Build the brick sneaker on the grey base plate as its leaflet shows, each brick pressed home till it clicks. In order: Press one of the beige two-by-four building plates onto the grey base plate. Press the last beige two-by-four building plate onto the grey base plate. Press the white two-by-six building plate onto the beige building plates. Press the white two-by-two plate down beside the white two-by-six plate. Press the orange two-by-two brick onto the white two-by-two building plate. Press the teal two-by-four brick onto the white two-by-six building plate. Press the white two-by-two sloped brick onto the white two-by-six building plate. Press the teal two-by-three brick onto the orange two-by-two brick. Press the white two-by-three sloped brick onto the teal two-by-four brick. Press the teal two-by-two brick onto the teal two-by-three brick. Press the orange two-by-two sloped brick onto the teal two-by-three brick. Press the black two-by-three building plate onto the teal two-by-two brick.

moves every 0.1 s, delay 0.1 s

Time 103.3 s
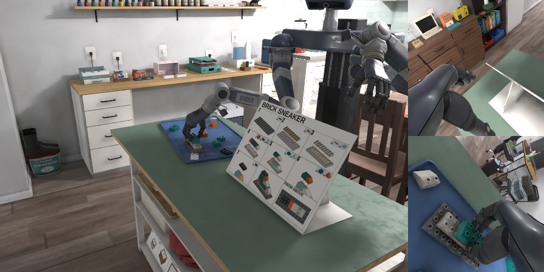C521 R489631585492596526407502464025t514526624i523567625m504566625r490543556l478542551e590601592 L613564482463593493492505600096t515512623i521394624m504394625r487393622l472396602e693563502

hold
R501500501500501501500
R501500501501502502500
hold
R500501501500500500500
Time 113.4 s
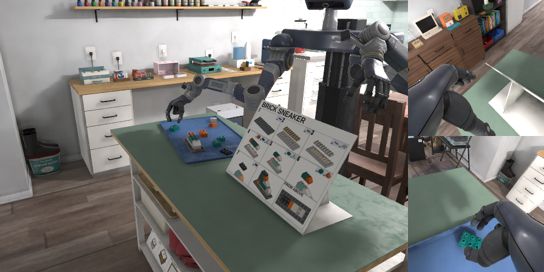C521 R462627638483594471414500551040t515520624i524574625m506574625r490541566l479539559e556588596 L613564482463593493492505600096t515512623i521394624m504394625r487393622l472396602e693563502

hold
R501500500
hold
hold
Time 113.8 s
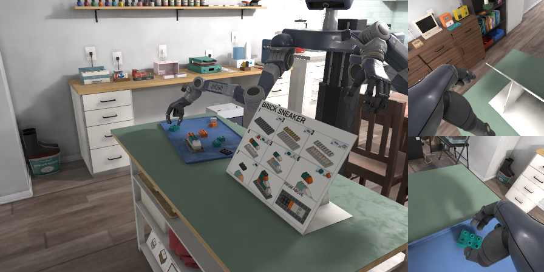C521 R462631639483594472414500552040t515520624i524574625m506574625r490541566l479539559e556590597 L613564482463593493492505600096t515512623i521394624m504394625r487393622l472396602e693563502

hold
R500506501499501500500
R500513501
R501514501
R501511501
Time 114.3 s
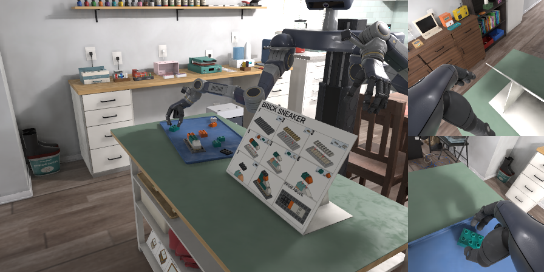C521 R461634639483594471415500553040t515520624i524574625m506574625r490541566l479539559e556591597 L613564482463593493492505600096t515512623i521394624m504394625r487393622l472396602e693563502

hold
R500501500
hold
hold
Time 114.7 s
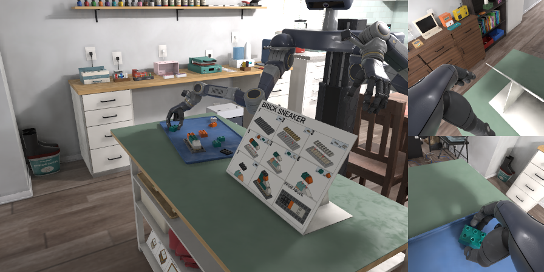C521 R461637639482594471415500553040t515520624i524574625m506574625r490541566l479539559e557593598 L613564482463593493492505600096t515512623i521394624m504394625r487393622l472396602e693563502

Rt500504500i500496500m500496500
R501500501t500512500i500488500m500488500
hold
Rt501508498i499496499m500496498r500500499
Rt503524492i498491497m499491495r500500497l500500498
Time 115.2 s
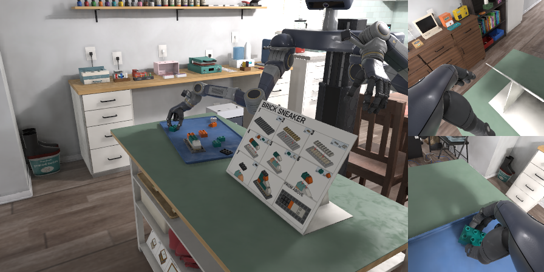C521 R462637639482594471415500553028t515524625i525567626m506567626r490541566l479539559e557593598 L613564482463593493492505600096t515512623i521394624m504394625r487393622l472396602e693563502

Rt505538484i497484494m499485492
R500498501t505538483i497481493m499483492r500500497l501500497
R502487498500499500500t504539482i497479492m499480491r500500497
R504475494500496500500l501501498e499489493
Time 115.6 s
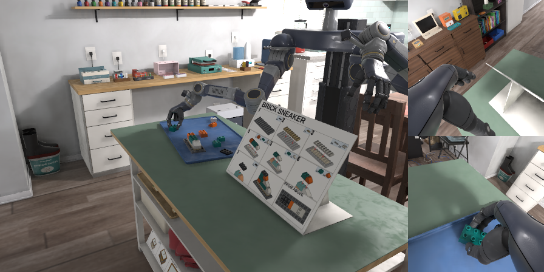C521 R462637639483594471415500553025t515527624i523568625m506568625r490541563l479539557e557593598 L613564482463593493492505600096t515512623i521394624m504394625r487393622l472396602e693563502

R511469482500489500500i498478493m500480492r500500497l500501498e503488490
R517469470500482500500l500500498e508490489
R521474462500478500500r500501497l500500498e512494490
R524482458500476500500e514497491
